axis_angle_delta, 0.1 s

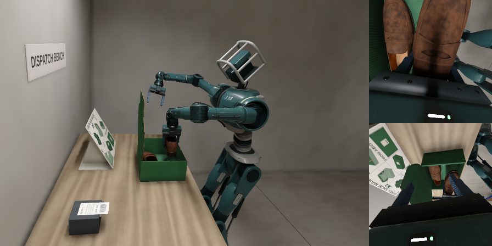R 489 -382 342, 18 47 -87, -98 -1 -21, 90. L 416 -37 165, -2 -17 -99, -100 8 0, 72. Base. Camera 687 1341 733, -23 -93 -29, -97 21 10

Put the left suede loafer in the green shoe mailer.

right position: 0.0 0.0 0.0
left position: 0.0 0.0 -2.9; rotation: -0.93 0.32 0.18 0.1; gripper: 6.3
